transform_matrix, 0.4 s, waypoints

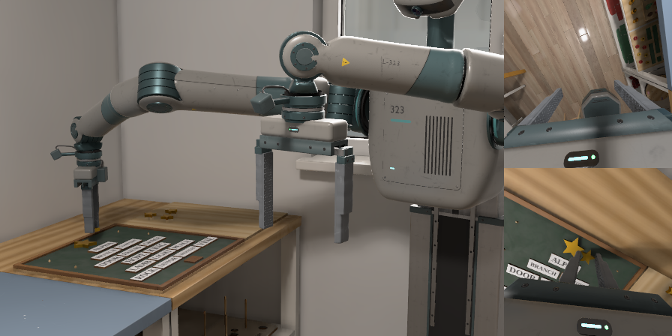R 356 -832 53, -1 0 -100, -83 -56 1, 35. L 709 92 272, 0 0 -100, 0 -100 0, 128. Camera 1658 752 572, -77 -61 -18, -62 78 0
right matrix: 0.563 -0.827 -0.007 0.356 -0.827 -0.562 -0.004 -0.832 -0.001 0.009 -1.000 0.053; gripper: 0.035
left matrix: 1.000 0.001 -0.002 0.709 0.001 -1.000 0.001 0.092 -0.002 -0.001 -1.000 0.272; gripper: 0.128

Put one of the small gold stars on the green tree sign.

right matrix: 0.576 -0.818 -0.002 0.489 -0.818 -0.576 0.000 -0.789 -0.001 0.002 -1.000 0.049; gripper: 0.033
left matrix: 1.000 0.001 -0.002 0.709 0.001 -1.000 -0.001 0.091 -0.002 0.001 -1.000 0.272
